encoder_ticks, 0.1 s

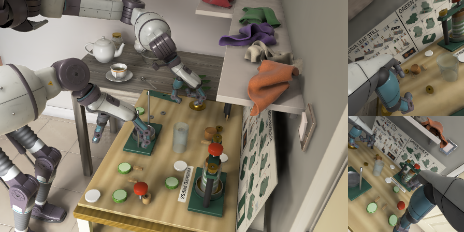R joints 109 69 -82 128 62 -66 47, 639 -236 228, 0 0 -100, 96 28 0, 119, tips 21 -14 152, 30 130 154, 6 130 154. L joints 96 49 -77 110 43 -73 63, 766 169 130, 2 0 -100, -100 1 -2, 31, tips 24 -22 139, 24 -94 139, 8 -54 93. Torso joints 452. Base. Camera 936 -907 841, -16 80 -58, 97 24 6
3286,2833,1111,3499,2757,1301,2587,119,21,-14,152,30,130,154,6,130,154,3138,2609,1168,3299,2540,1220,2770,31,24,-22,139,24,-94,139,8,-54,93,452,0,0,2048

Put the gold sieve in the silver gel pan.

3288,2833,1112,3499,2759,1299,2587,119,21,-14,152,30,130,154,6,130,155,3121,2650,1167,3273,2551,1285,2721,32,23,-21,138,24,-93,137,8,-54,94,451,0,0,2048
